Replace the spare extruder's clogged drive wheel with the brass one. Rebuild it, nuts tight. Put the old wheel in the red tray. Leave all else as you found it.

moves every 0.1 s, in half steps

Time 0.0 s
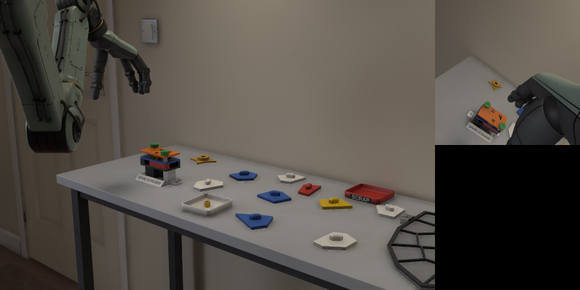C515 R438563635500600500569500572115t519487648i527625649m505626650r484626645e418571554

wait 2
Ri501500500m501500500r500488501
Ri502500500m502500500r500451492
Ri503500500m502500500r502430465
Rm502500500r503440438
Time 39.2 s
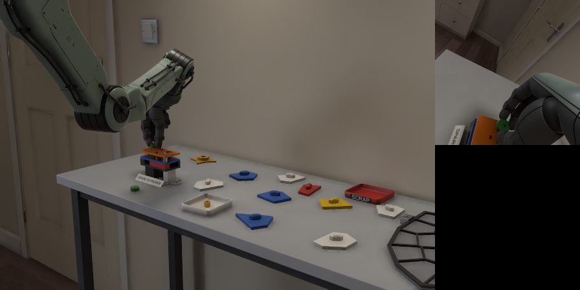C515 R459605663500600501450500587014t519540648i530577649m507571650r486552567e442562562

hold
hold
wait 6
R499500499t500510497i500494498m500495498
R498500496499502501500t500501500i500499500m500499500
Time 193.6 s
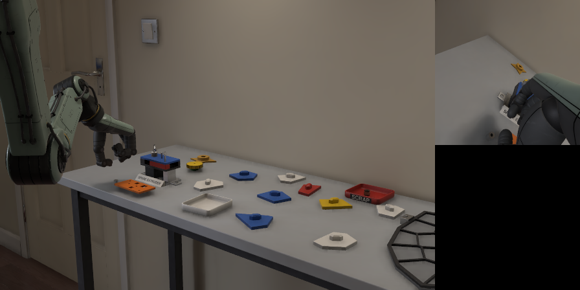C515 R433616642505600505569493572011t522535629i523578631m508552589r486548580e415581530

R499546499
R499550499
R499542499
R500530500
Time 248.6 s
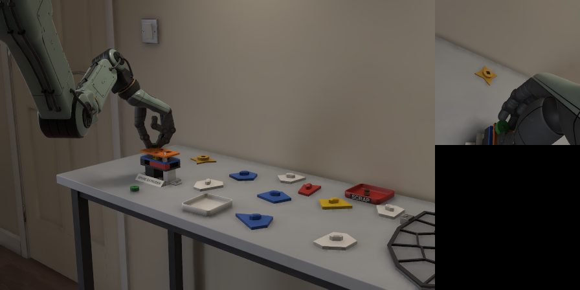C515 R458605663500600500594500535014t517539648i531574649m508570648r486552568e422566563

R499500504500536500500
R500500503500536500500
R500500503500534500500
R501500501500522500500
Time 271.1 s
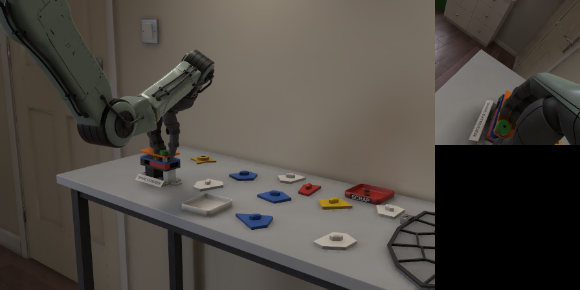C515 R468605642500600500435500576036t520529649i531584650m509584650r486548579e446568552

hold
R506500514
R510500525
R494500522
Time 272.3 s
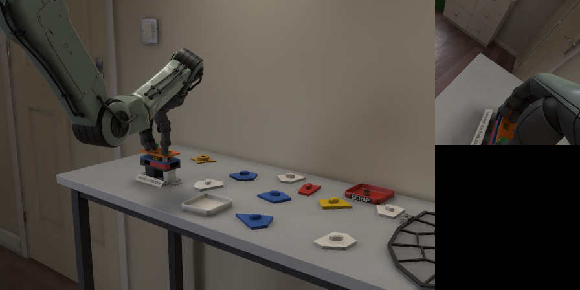C515 R461604645501600500435501576045t521520649i531584650m509584650r486548579e443568553

R487504521t501515498
R494504524t498515498
R504502522t494510498
R512500519t492506499
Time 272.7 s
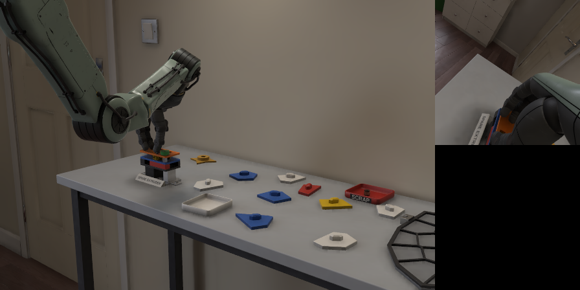C515 R459605649500600499435501576030t527535648i531584650m509584650r486548579e443566556

R514498518t490502499
R507492525t488500499
R491486525t497494501
R476488503t501493502
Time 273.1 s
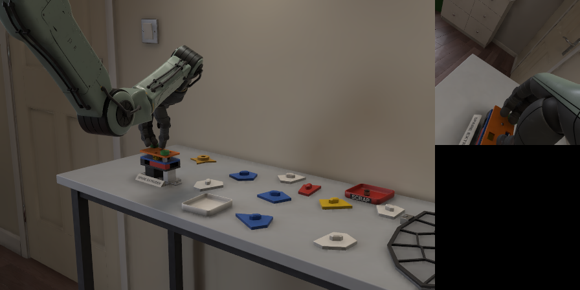C515 R460602654500600500435500576031t517534648i531584650m508583649r486548579e445564560

R469496475t503493501
R480508453
R501514448t501498500
R524512455
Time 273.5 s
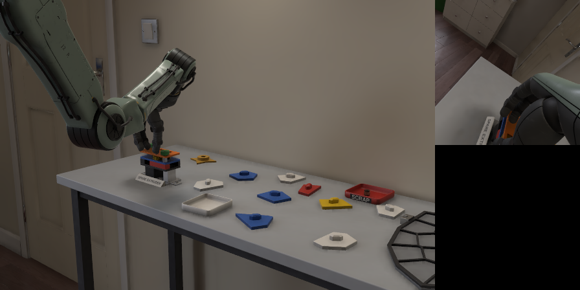C515 R457604645501600501435500576036t520529648i531584650m509584650r486548579e441569552

R541506469
R551502492
R550500504
R530498508
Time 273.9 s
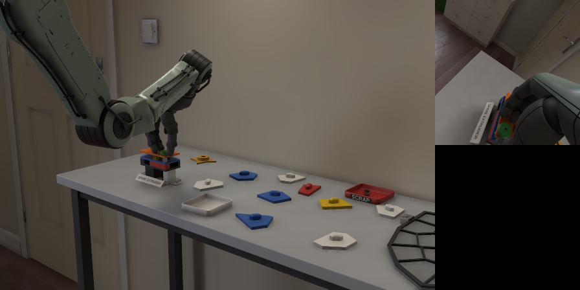C515 R467605642500600500435500576036t520528649i531584650m509584650r486548579e445568552

R509500502
R500500500
hold
hold
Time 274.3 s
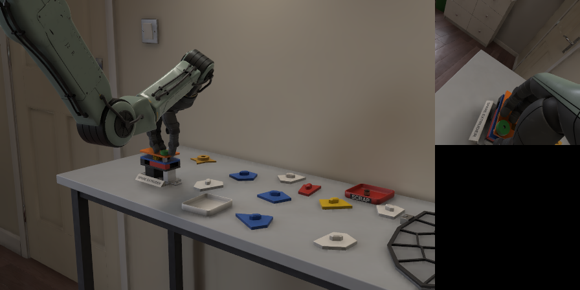C515 R468605642500600500435500576036t520528649i531584650m509584650r486548579e446568552

R500502500
R500504500
R499504499
hold
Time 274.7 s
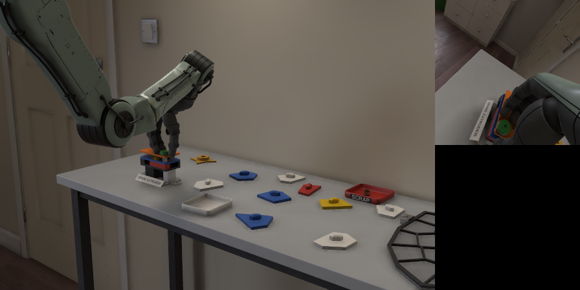C515 R468605642500600500435500576036t520528649i530584650m509584650r486548579e446568552

R500500500
hold
Rt500502500i500498500m500499500
Rt500505500i500495500m500495500
Ri500495500
Rt500504500i500501500m500495500
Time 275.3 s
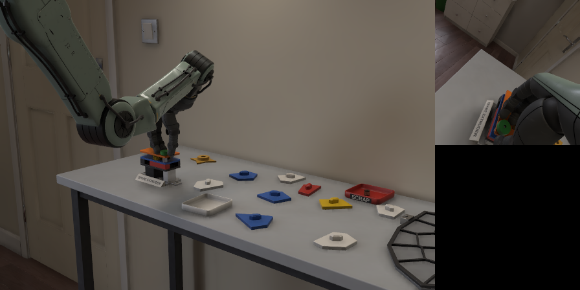C515 R468605642500600500435500576028t520533649i531579650m508580650r486548579e446568552

Rt500504500m500495500
Rt500504500i500503500m500495500
Rt500504500m500495500
Rt500504500m500501500
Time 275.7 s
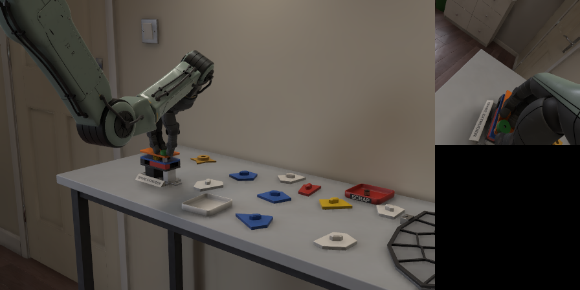C515 R468605642500600500435500576023t520537649i531582650m509576650r486548579e446568552

Rt500504500m500501500
Rt499500500i500499500m500498500
Rt500505498i500496499m499495498r500500499
Rt501508497i500495499m499493498r500500496
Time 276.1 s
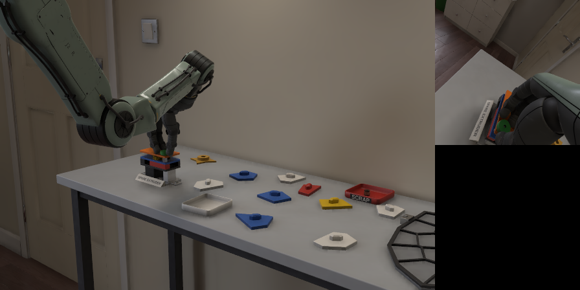C515 R468605642500600500435500576020t520539648i531580650m508576650r486548579e446568552

hold
Rr500500496
Rr500500497
Rt500507498r500500497
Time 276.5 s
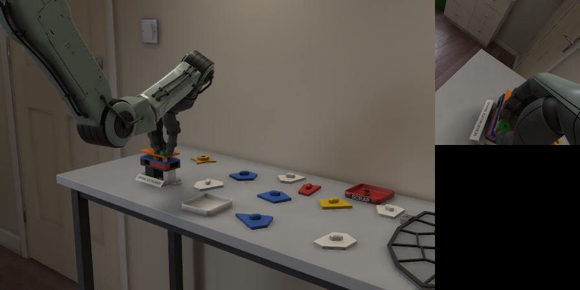C515 R468605642500600500435500576017t520540648i531578649m508575650r486548574e446568552

Ri499498499r500501497
Rt500508498m500495498r500501497
Rm500494498r500501497
Rt501511498i500497500r500501497
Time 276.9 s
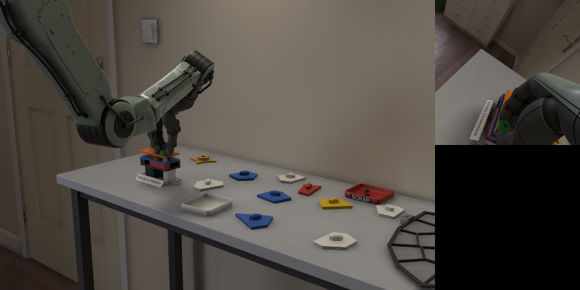C515 R468605642500600500435500576017t520540648i530578649m508574650r486549570e446568552

Rt501512497m500493498
Rm500493497r500501498
Rt501514496i499495499m500491497r500502499
Rt501516494i499494498m500490496
R499500499500502500500t502518494
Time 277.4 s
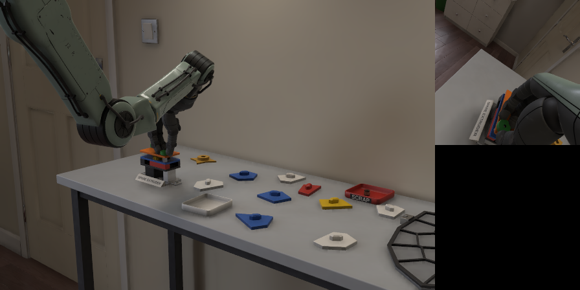C515 R468605642500600500435500576016t520541648i530577649m508574650r486552568e446568552

R499500499500518500500t502519494i499493498m500489496
R499500499500538500500
R499498499500546500500
R499500499500546500500
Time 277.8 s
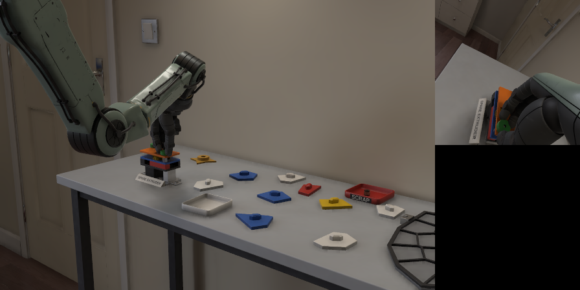C515 R468605642500600500458500591015t518541648i530576649m509574650r486552568e442571547

R497500500500544500500
R497500500500544500500
R497500500500546500500
R499500499500546500500
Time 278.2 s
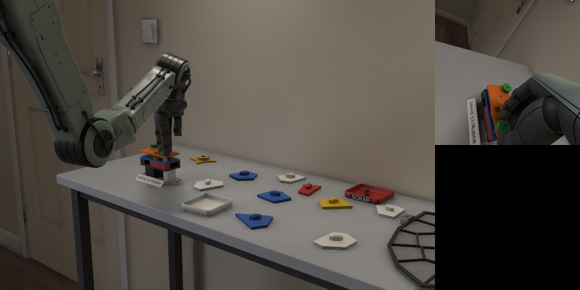C515 R467605642499600500491500600015t516541648i530576649m509574650r486552568e436575542

R497500500501546499500t507519494
R499500501501546499500
R499500501500546500500
R499500501500546500500
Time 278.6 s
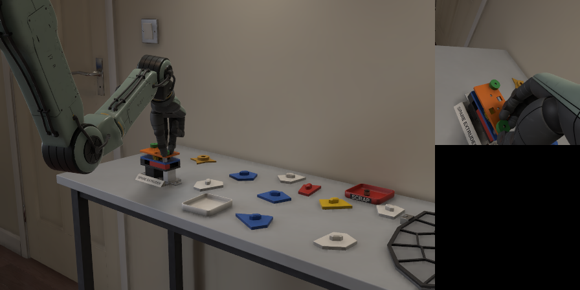C515 R467605642499600500526500597015t517540648i530576649m509573650r486552568e431578538

R499500501499546499500
R499500501499546499500
R499500501500546500500
R499500501500546500500t508519494m499489495
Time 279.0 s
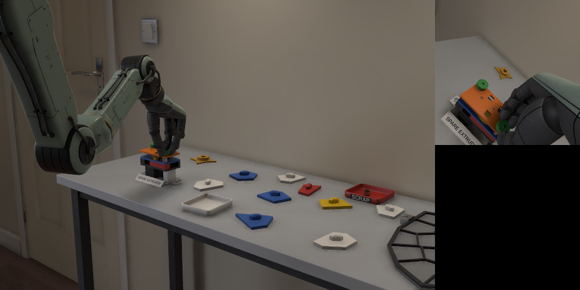C515 R467605642499600500557500582015t517541648i531576649m509573650r486552568e428578538

R499500501501546499500
R499500501500542497500
R497500503499526499500
R497500503500510500500t510519494
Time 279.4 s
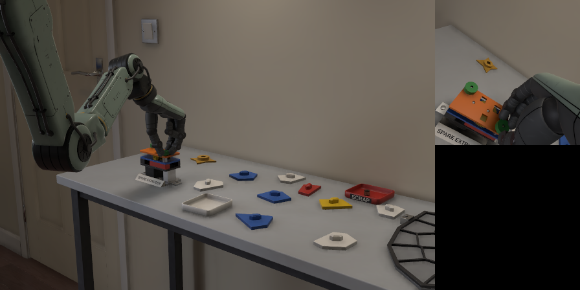C515 R467605642500600500575500566014t516541648i530576649m508571649r486552568e425578540

hold
hold
R497500506500516500500
R497500506500532500500
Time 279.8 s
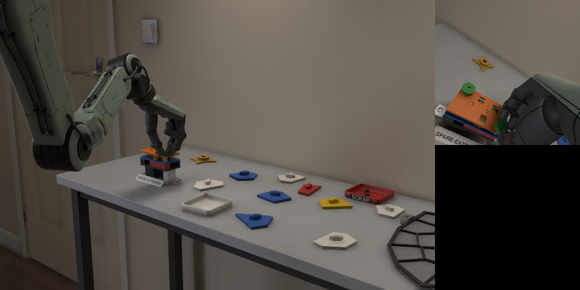C515 R467605641500600500581500559012t516542648i531577649m508569648r486552568e425577541

R496500507500536500500t511518494i498492498m499494498
R496500507500536500500
R497500506500536500500
R498500509500534500500t514518494i499491497m500496498
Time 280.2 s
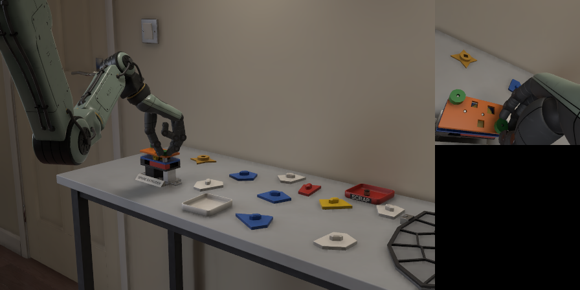C515 R467605641500600500593500538010t515543647i530577649m507567648r486552568e424576546

R496498510500522500500
Rt514517495i499490497m501500500
hold
R499498510
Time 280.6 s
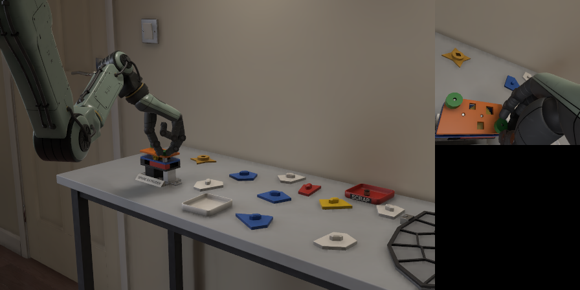C515 R467605641500600500596500529010t516543647i531577649m508567648r486552568e424575548

R500502503500500500500
hold
hold
Rt514516494i498488496
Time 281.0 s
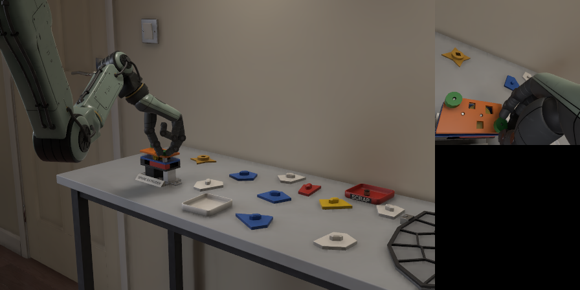C515 R467605641500600499596500529010t517543648i531578649m508566648r486552568e424575548

R501500501
R500500503
Rt511516495i498489497m499497499
hold
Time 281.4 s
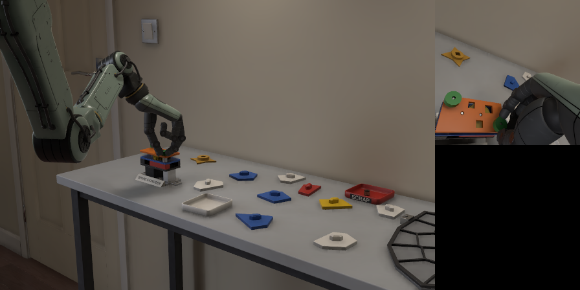C515 R467605640500600499596500529009t519543648i531578649m508564647r486552568e424575547

Rt510515495
R500500508t505507498i499495499m500501500
R498500514t500499500i500499500m501502501
R498500514i500501500m501503501
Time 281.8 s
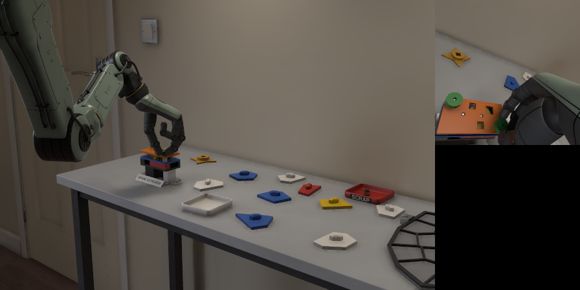C515 R467605641500600499596500529010t517542648i530578650m507564647r486552568e424575548

Rt502500500
R499500510t503500500i500502500m500503501
Rt503500500i500502500m500505501
R499488510t504495500i500506500m501511502r500499501
R499472510t504489500i500510500m501521503r500498506
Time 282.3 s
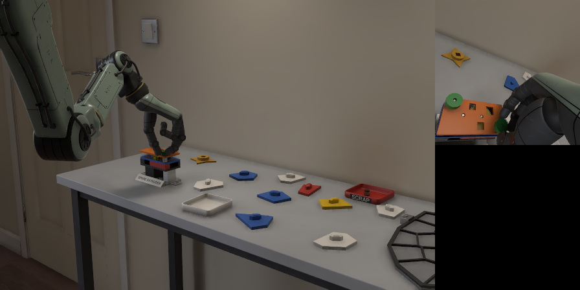C515 R467604641500600499596500528017t518539648i530582650m508567647r486552568e424574549

R499452504501496499500t503484500i500512500m501527502
R497436492500492500500t500486500i500512500m500518501r500499507
R495438485500484500500t499488500i500511500m500511500r500499506
R496456483500474500500t499490500i500511500m500507500r500499505
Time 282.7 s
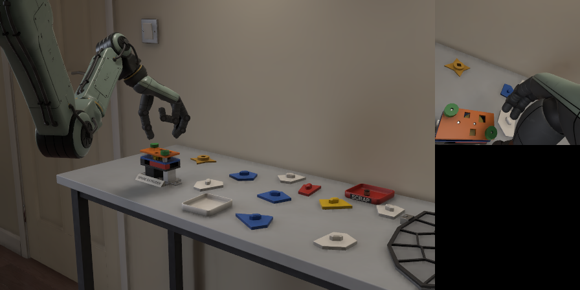C515 R466593641500600500594500533051t520524648i530595650m508592649r486550575e424574550

R496468483500468500500t499489500i500511500m500508500r500499503
R493470483500466500500m500507500
R493468481499466501500t500495500i500503500r500500501
R495466479499466501500i500499500
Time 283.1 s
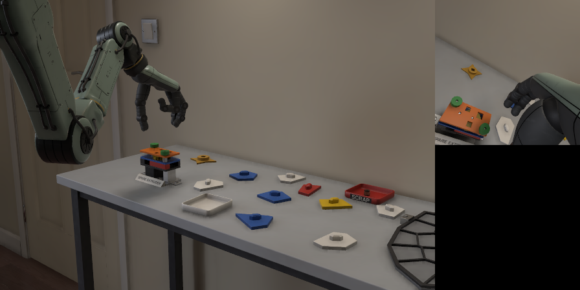C515 R465585637500600500581500558073t519512648i530607650m508601649r486548579e425575546

R493466481500468500500
R493468481500470500500i500497500
R495474485500474500500
R497482489499482501500i500497500
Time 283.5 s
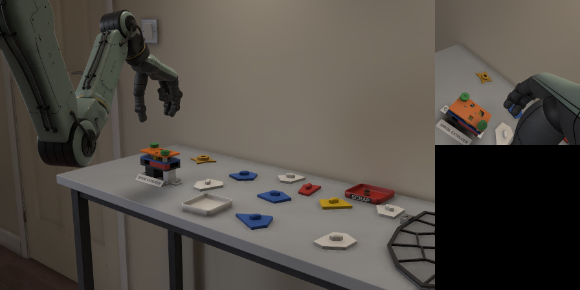C515 R463578633501600500566499575073t519511648i530604650m508602649r486549579e427576544

R498490493499490501500
R500496497500496500500i500498500
hold
hold
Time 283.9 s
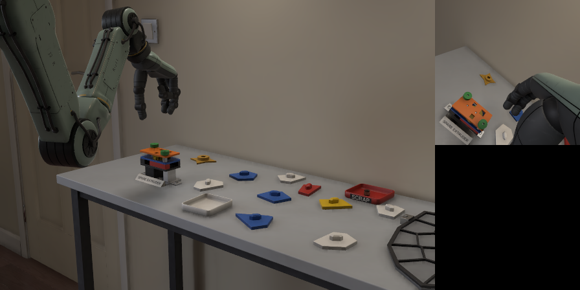C515 R463576632500600500562500579072t519511648i530602650m508602649r486549579e428576544

hold
hold
hold
hold
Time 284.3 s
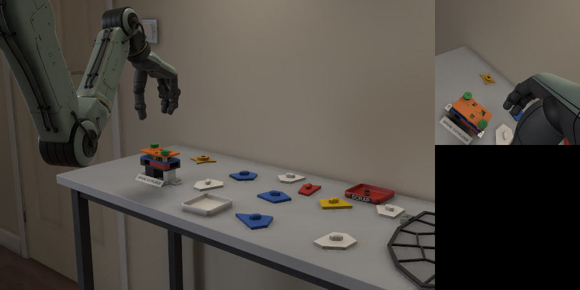C515 R463576632500600500562500578072t519511648i530602650m508602649r486549579e428576544

hold
hold
hold
hold
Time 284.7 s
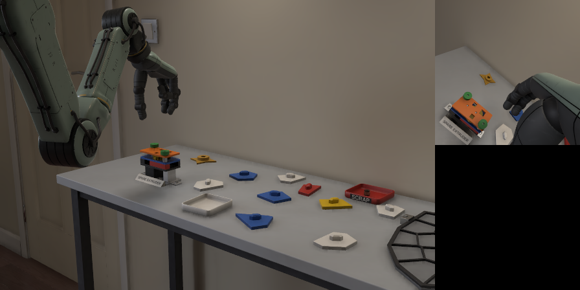C515 R463576632500600500562500578072t519511648i530602650m508602649r486549579e428576544

done
